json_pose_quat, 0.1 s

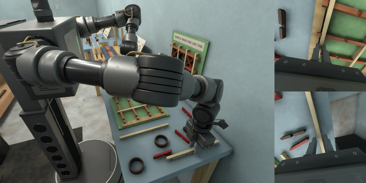R 612 -374 27, 0 0 -100, 15 -99 0, 24. L 401 75 44, 1 0 -100, 17 -99 0, 9. Base. Camera 335 -702 563, 11 83 -55, 99 -16 -3
{"right": {"position": [0.612, -0.374, 0.027], "rotation": [0.000, 0.997, 0.073, -0.002], "gripper": 0.024}, "left": {"position": [0.401, 0.075, 0.044], "rotation": [0.002, -0.997, -0.083, -0.004], "gripper": 0.009}, "base": [0.000, 0.000, 0.000]}

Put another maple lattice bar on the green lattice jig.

{"right": {"position": [0.613, -0.374, 0.024], "rotation": [0.000, 0.997, 0.073, -0.003], "gripper": 0.000}, "left": {"position": [0.401, 0.075, 0.034], "gripper": 0.000}}
